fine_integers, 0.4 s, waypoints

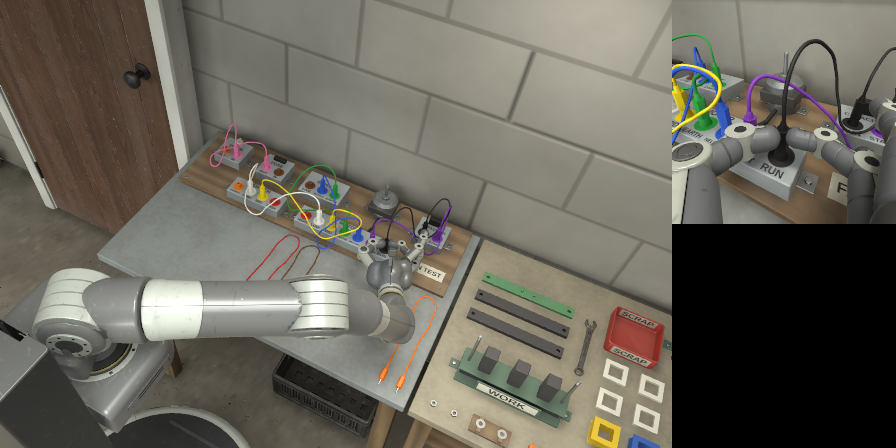R 722 -306 76, 89 43 -17, 43 -90 0, 5, tips 0 -16 159, 30 95 176, 0 12 162, -30 95 176. Base. Camera -219 -559 1289, 59 25 -77, 46 -89 6
72178,-30601,7633,-21500,-4882,-18121,478,0,-1598,15871,3034,9500,17586,0,1211,16152,-3034,9519,17623,0,0,0

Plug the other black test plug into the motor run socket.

72000,-30693,7633,-21541,-4886,-18070,2017,0,-2534,15773,3034,10301,17186,0,2230,16054,-3034,10319,17223,-8,1,0
